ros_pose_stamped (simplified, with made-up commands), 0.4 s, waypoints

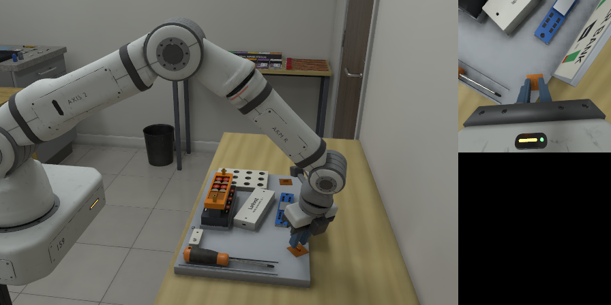R 659 127 852, -19 25 -95, 81 59 0, 16. Base. Camera 613 -664 1440, -13 90 -42, 99 15 0
pose: {position: {x: 0.6588, y: 0.1272, z: 0.8516}, orientation: {x: -0.446, y: -0.881, z: -0.070, w: 0.140}}
gripper: {position: 0.0155}
base: {forward: 0.0000, left: 0.0000, turn_left: 0.000}

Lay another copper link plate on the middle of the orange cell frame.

pose: {position: {x: 0.6591, y: 0.1273, z: 0.8388}, orientation: {x: -0.446, y: -0.881, z: -0.070, w: 0.140}}
